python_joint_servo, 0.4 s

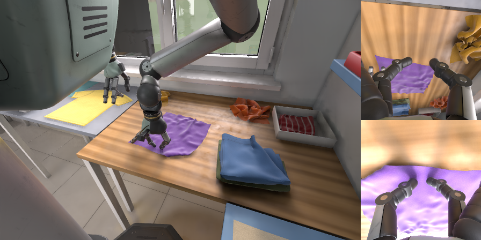R joints 64 27 -114 113 -62 -38 98, 317 -102 19, 6 2 -100, 28 96 3, 15, tips 0 -15 145, 23 103 129, 0 18 147, -23 102 129. L joints 95 23 -119 97 -54 -1 -34, 530 77 159, 7 -13 -99, 95 -29 11, 31, tips 0 25 145, 23 -102 129, 0 -23 147, -23 -103 129. Torso joints 831. Base. Camera -160 -244 482, 81 8 -58, 6 -100 -5
right.servo_j([1.123, 0.480, -1.994, 1.971, -1.089, -0.663, 1.706])
right.gripper.move(0.015)
right.move_thumb(0.000, -0.015, 0.145)
right.move_index(0.023, 0.103, 0.129)
right.move_middle(0.000, 0.018, 0.147)
right.move_ring(-0.023, 0.102, 0.129)
left.servo_j([1.655, 0.398, -2.081, 1.694, -0.944, -0.016, -0.588])
left.gripper.move(0.031)
left.move_thumb(0.000, 0.025, 0.145)
left.move_index(0.023, -0.102, 0.129)
left.move_middle(0.000, -0.023, 0.147)
left.move_ring(-0.023, -0.103, 0.129)
torso.move(0.831)
base.move(0.000, 0.000, 0.000)

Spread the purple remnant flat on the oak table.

right.servo_j([1.084, 0.454, -2.006, 2.008, -1.112, -0.719, 1.774])
right.gripper.move(0.018)
right.move_thumb(0.000, -0.016, 0.147)
right.move_middle(0.000, 0.019, 0.147)
right.move_ring(-0.023, 0.102, 0.130)
left.servo_j([1.656, 0.398, -2.081, 1.694, -0.945, -0.015, -0.588])
left.gripper.move(0.030)
